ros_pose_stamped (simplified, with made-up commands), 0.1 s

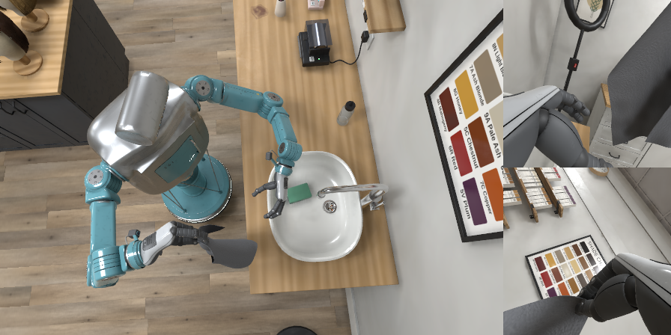R 517 -132 1488, 67 58 -47, 0 63 78, 0, tips 13 40 125, 21 47 124, 3 50 126. L 524 71 1114, -27 -84 -48, -94 35 -7, 77, tips 15 -1 124, 21 -93 125, 4 -93 125. Camera 671 -85 2260, -22 20 -95, 75 66 -4
right_pose: {position: {x: 0.5170, y: -0.1315, z: 1.4877}, orientation: {x: 0.157, y: 0.842, z: 0.403, w: 0.323}}
right_gripper: {position: 0.0000}
right_thumb: {thumb_x: 0.0131, thumb_y: 0.0396, thumb_z: 0.1249}
right_index: {index_x: 0.0208, index_y: 0.0465, index_z: 0.1244}
right_middle: {middle_x: 0.0031, middle_y: 0.0496, middle_z: 0.1257}
left_pose: {position: {x: 0.5239, y: 0.0706, z: 1.1139}, orientation: {x: 0.476, y: -0.716, z: 0.317, w: 0.400}}
left_gripper: {position: 0.0773}
left_thumb: {thumb_x: 0.0148, thumb_y: -0.0008, thumb_z: 0.1244}
left_index: {index_x: 0.0213, index_y: -0.0932, index_z: 0.1254}
left_middle: {middle_x: 0.0039, middle_y: -0.0931, middle_z: 0.1255}

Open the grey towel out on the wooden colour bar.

right_pose: {position: {x: 0.5169, y: -0.1315, z: 1.4878}, orientation: {x: 0.156, y: 0.841, z: 0.404, w: 0.324}}
right_thumb: {thumb_x: 0.0200, thumb_y: 0.0801, thumb_z: 0.1026}
right_index: {index_x: 0.0178, index_y: 0.0229, index_z: 0.1107}
right_middle: {middle_x: 0.0054, middle_y: 0.0351, middle_z: 0.1175}
left_pose: {position: {x: 0.5147, y: 0.0375, z: 1.1112}, orientation: {x: 0.459, y: -0.676, z: 0.360, w: 0.450}}
left_index: {index_x: 0.0215, index_y: -0.0930, index_z: 0.1249}
